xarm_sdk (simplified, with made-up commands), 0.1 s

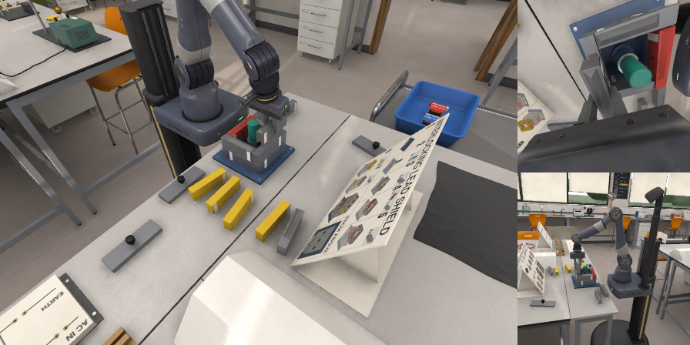R 427 -43 139, -1 22 -98, -100 0 1, 25. Base. Camera 820 -595 644, -44 54 -72, 79 61 -3
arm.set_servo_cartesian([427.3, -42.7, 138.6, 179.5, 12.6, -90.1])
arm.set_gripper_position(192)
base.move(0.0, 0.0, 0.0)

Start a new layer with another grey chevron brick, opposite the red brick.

arm.set_servo_cartesian([427.2, -43.7, 142.1, 179.5, 12.7, -90.2])
arm.set_gripper_position(0)
base.move(0.1, 0.0, 0.0)
